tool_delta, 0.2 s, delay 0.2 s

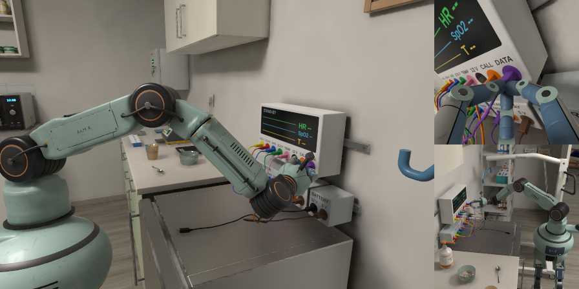R 269 279 793, 57 0 82, 41 86 -29, 1, tips 0 -10 145, 5 3 144, -9 5 145. Base. Camera 483, 0 24 97, 100 0 0

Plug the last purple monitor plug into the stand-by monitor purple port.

R500500500500500500525t500488501i513507503m491505501 B500500500
